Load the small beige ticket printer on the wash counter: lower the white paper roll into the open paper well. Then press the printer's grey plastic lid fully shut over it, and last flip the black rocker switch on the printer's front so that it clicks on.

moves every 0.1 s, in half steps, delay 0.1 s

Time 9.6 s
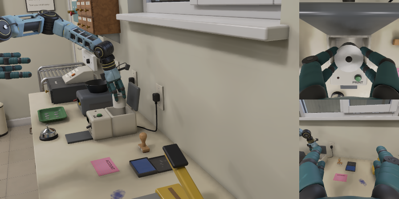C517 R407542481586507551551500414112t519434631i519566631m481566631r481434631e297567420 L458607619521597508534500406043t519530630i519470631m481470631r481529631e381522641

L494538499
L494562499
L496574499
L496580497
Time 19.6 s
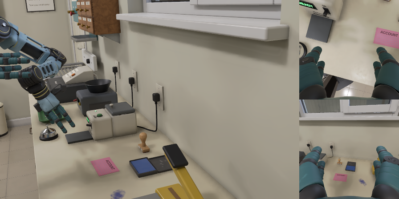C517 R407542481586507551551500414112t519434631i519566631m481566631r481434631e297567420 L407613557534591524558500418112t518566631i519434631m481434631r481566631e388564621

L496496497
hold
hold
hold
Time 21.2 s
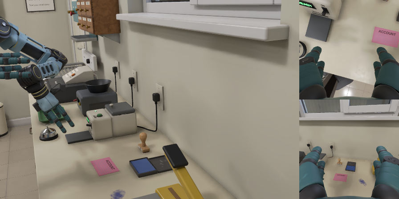C517 R407542481586507551551500414112t519434631i519566631m481566631r481434631e297567420 L407613556534591524558500418112t518566631i519434631m481434631r481566631e389564619

hold
hold
hold
hold
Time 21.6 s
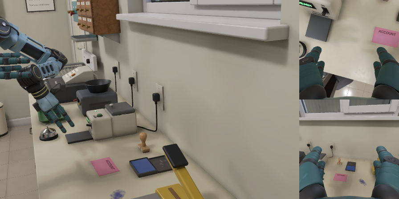C517 R407542481586507551551500414112t519434631i519566631m481566631r481434631e297567420 L407613556534591524558500418112t518566631i519434631m481434631r481566631e389564619

hold
hold
hold
hold
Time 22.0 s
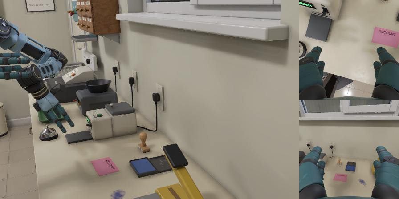C517 R407542481586507551551500414112t519434631i519566631m481566631r481434631e297567420 L407613556534591524558500418112t518566631i519434631m481434631r481566631e389564619

done
